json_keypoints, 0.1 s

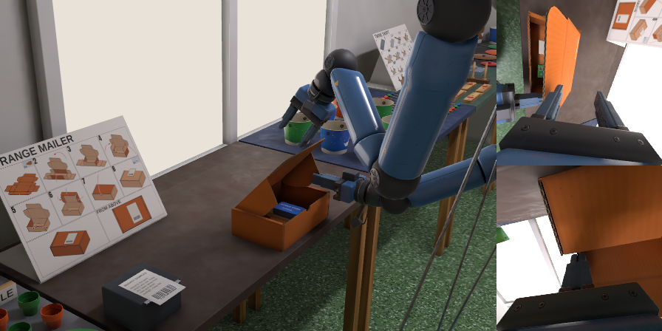R 481 -113 873, 100 -2 1, 2 100 2, 2. L 508 -19 1025, 53 1 -85, 85 1 53, 60. Base. Camera -215 1233 1513, 53 -76 -37, -82 -57 1
{"right": {"points": [361.0, -110.8, 871.7, 480.8, -123.7, 872.6, 481.2, -101.8, 873.0]}, "left": {"points": [444.6, -19.7, 1126.2, 542.2, -18.8, 1045.8, 474.6, -19.2, 1003.4]}, "base": [0.0, 0.0, 0.000]}

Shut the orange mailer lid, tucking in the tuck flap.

{"right": {"points": [360.9, -111.0, 871.4, 480.8, -123.4, 872.7, 481.1, -102.2, 873.2]}, "left": {"points": [433.8, -21.8, 1114.9, 530.4, -20.2, 1033.2, 462.2, -21.3, 991.6]}, "base": [-0.1, -0.1, 0.000]}
